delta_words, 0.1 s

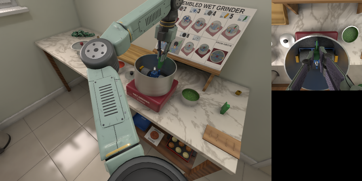R 135 329 558, 0 100 0, 78 0 -63, 14. Base. Camera 1348, 0 73 69, 100 0 0

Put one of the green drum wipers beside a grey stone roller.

R right 3 down 11 away 3 close 14 B500500500
